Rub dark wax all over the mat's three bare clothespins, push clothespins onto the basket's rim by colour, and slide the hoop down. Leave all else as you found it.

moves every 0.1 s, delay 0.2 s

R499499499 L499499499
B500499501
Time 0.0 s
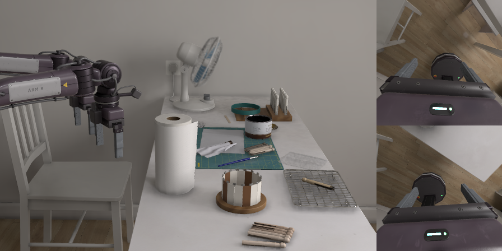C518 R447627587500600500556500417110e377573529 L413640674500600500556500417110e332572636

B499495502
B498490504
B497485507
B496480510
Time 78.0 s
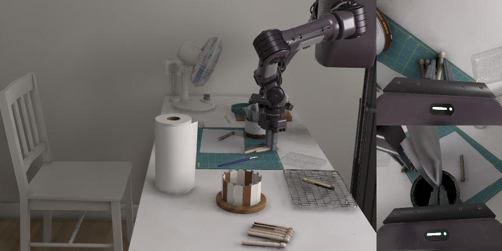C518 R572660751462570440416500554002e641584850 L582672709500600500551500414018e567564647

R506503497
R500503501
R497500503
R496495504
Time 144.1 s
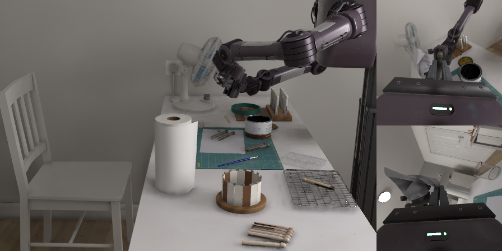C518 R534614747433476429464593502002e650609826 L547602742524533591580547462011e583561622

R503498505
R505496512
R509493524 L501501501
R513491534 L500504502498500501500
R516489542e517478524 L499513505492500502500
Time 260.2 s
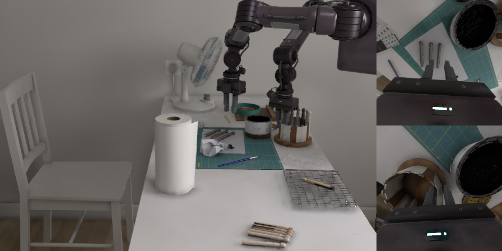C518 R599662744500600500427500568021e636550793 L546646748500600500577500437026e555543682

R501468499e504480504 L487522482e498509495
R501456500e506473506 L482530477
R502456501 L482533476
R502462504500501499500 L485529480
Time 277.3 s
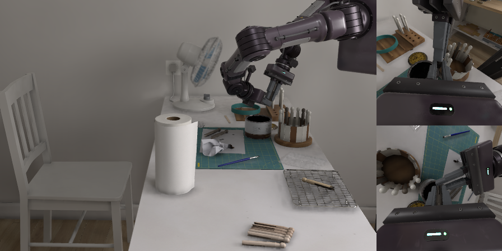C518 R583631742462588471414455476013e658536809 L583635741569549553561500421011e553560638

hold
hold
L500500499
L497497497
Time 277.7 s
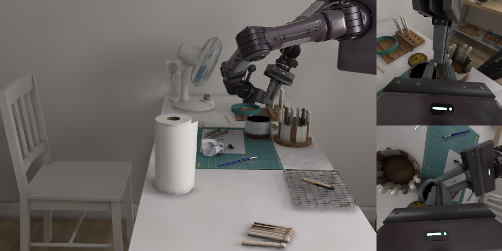C518 R583632742462588471414455476013e657536809 L583634742570548553561500421026e553560638

L493494493
R503499499501501498500 L484487486
R505499497502502495500 L477482480
R510500493505505490500 L480485484
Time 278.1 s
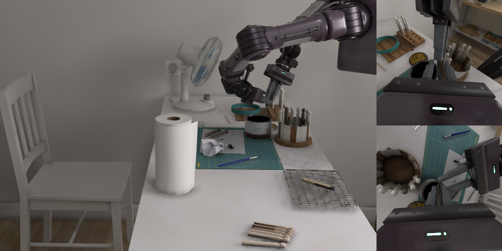C518 R584632742462588472414455476013e657536809 L581633739570548553561500421026e553559637

R515501490509508484500 L489491491
R519501487512510480500e458485464 L496496496
R521501486513511479500
R518500488511510483500
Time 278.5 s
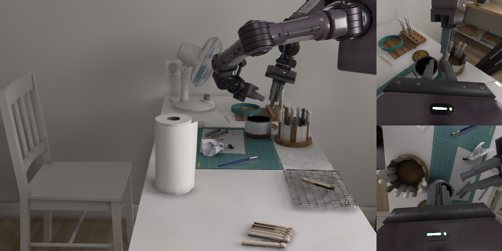C518 R588632738477596483405474481013e649533803 L573627734570548554561500421026e553555632

R513499492508507488500
R508499497504503494500
R504499500501501498500
hold
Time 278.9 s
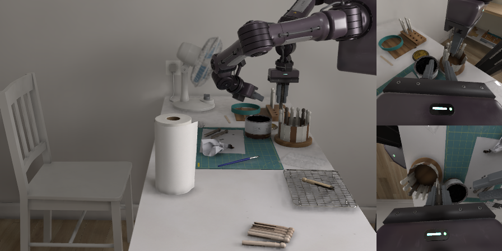C518 R595632733499600499400499492013e635529788 L572627733570548554561500421026e553555632

hold
hold
hold
hold
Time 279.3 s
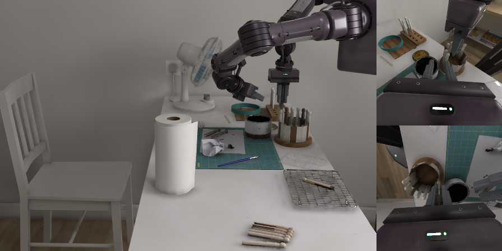C518 R595632734500600500400500492013e634529787 L573627734570548553561500421026e553555632

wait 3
L502499500
hold
L502499501
hold
hold
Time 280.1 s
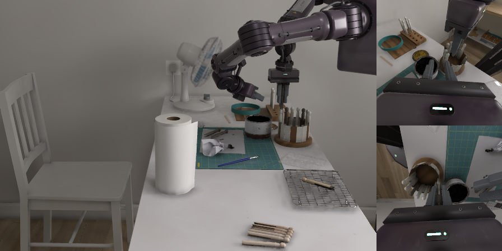C518 R595632734500600500400500492013e634529787 L573627734570548553561500421026e553555632

hold
R501505499500499500500
R500511499500498500500
R500519500
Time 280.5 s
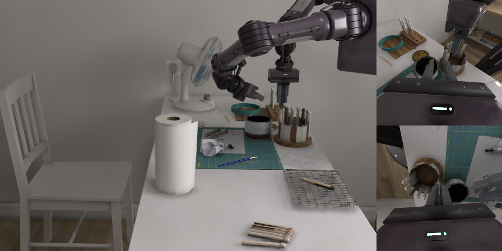C518 R595632734500600500400500492013e634529787 L573627734570548553561500421026e553555632

R501526500
R502525500500500501500
R501520501
R502515501
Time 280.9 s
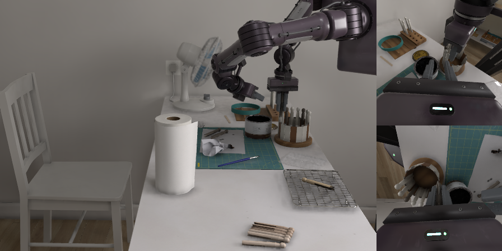C518 R595642733500600500400500490013e632534786 L573627734570548553561500421026e553555632

R503512500e497504496
R503514500e496506495 Le499497503
R503521500
R503523501500500499500
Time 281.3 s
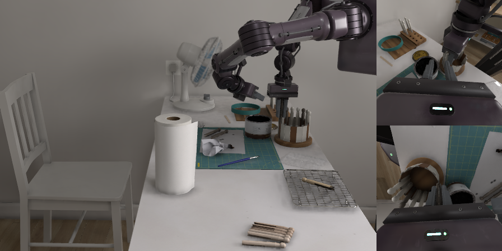C518 R595647734499600500400499490013e631538785 L573627734570548553561500421026e553555632

R502521501
R503516501
L501499500
hold
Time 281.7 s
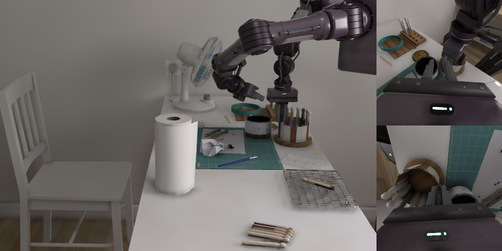C518 R595651733499600500400499490013e630540784 L573627734570548553561500421026e553554632

hold
R503513502
R503516503
R503521503
R503524502
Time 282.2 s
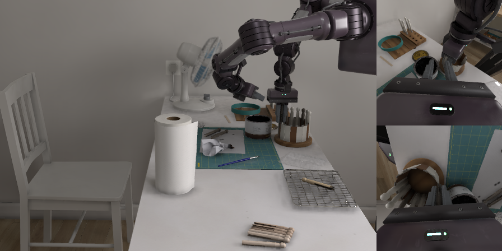C518 R595652733499600500400499490013e630541784 L573627734570548553561500421026e553554632

R503526502
R503526502
R503523502
R503520502
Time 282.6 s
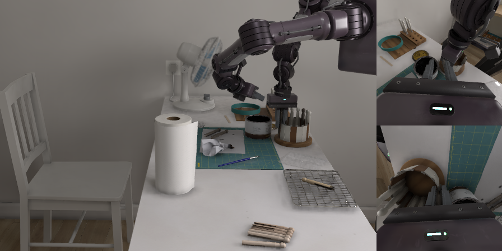C518 R595658733499600500400499490013e629545783 L573627734570548554561500421026e553554632

R503516501
R503513501
hold
hold
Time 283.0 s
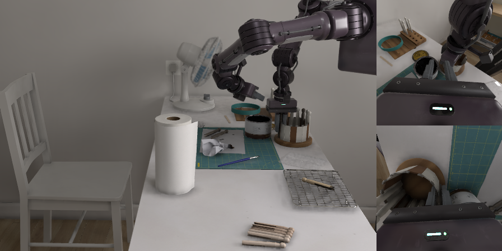C518 R595662734499600500400499490013e629548783 L573627734570548553561500421026e553554632

R502506501
R501501500500500500510
R501500500500500500508
hold
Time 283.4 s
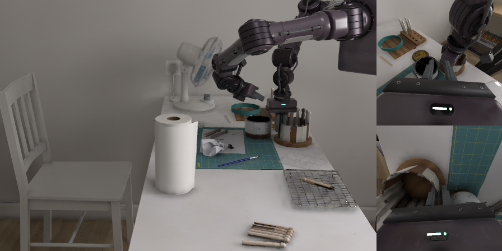C518 R595662734499600500400499490013e629548783 L573627734570548553561500421026e553554632

hold
hold
hold
R501498500
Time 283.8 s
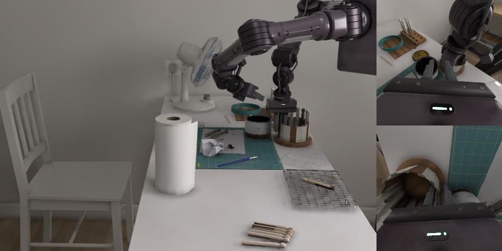C518 R594662734499600500400499490021e629548783 L573627734570548553561500421026e553554632

R501492500
R501483500
R501468500e503479504
R502457500e505470505
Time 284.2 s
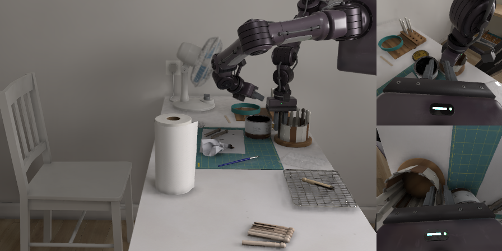C518 R594659734499600500400499490021e629547783 L573627734570548553561500421026e553554632

R502456501500501500500
R502461504500502500500
R502475513500505500500
R503489524500510500500
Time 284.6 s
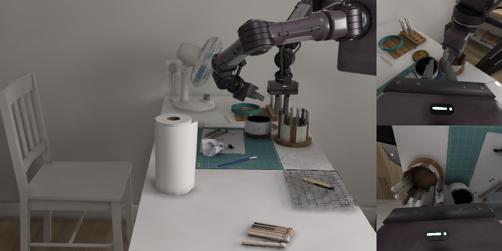C518 R595642734499600500400499491021e631536786 L573627734570548553561500421026e553554632

R505496537500516500500
R506499547500520500500
R507500551500521500500e528499527
R507500553500522500500e528499524
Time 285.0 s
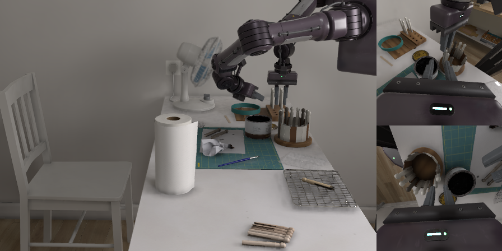C518 R596636747499600500401499510021e639532793 L573627734570548553561500421026e553554632

R506499553500523500500e529500522
R506500553500523500500
R506499553500523500500
R507499553500523500500
